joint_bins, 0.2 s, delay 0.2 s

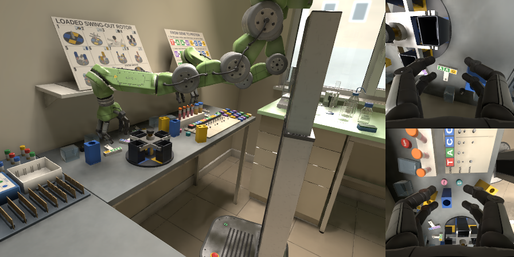R joints -8 -20 67 67 62 -150 -95, 464 -145 185, 0 0 -100, -97 25 0, 52, tips 19 -33 146, 18 34 147, -18 33 146, -18 -33 146. L joints 21 26 36 32 56 -123 -82, 587 326 128, -2 -25 -97, 27 93 -25, 56, tips 18 36 147, 18 -36 147, -18 -36 146, -18 35 146. Torso joints 807. Base. Camera -12 1083 527, 31 -88 -35, -93 -35 7

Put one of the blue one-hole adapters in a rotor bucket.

128 129 127 127 128 128 128 105 128 128 128 128 128 128 128 128 128 128 128 128 127 141 110 131 107 162 107 114 128 128 128 128 128 128 128 128 128 128 128 128 128 128 128 128
